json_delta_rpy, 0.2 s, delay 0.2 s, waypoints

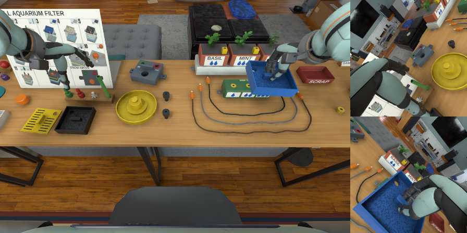R 433 -271 231, 0 0 -100, 100 -1 0, 7, tips 14 29 104, 20 49 105, 6 48 105. L 433 272 230, 0 0 -100, -95 32 0, 81, tips 13 10 103, 20 -89 104, 5 -89 105. Base. Head 0 54. Camera 86 -1 543, 55 0 -84, 0 -100 0

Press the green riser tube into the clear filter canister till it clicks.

{"right": {"position": {"x": -1.1, "y": 0.1, "z": 1.1}, "rotation": {"roll": -0.4, "pitch": 0.1, "yaw": 0.0}, "grip": 0.00, "thumb": {"thumb_x": 0.0, "thumb_y": 15.0, "thumb_z": -5.0}, "index": {"index_x": -1.3, "index_y": -7.0, "index_z": -2.5}, "middle": {"middle_x": -1.1, "middle_y": -10.7, "middle_z": -5.7}}, "left": {"position": {"x": -2.0, "y": 0.0, "z": 0.0}, "rotation": {"roll": -0.1, "pitch": -0.1, "yaw": 0.2}, "thumb": {"thumb_x": 0.0, "thumb_y": -0.1, "thumb_z": 0.0}, "index": {"index_x": 0.1, "index_y": 0.0, "index_z": 0.0}, "middle": {"middle_x": 0.1, "middle_y": 0.0, "middle_z": 0.0}}, "head": {"pan": -0.1, "tilt": -0.1}}
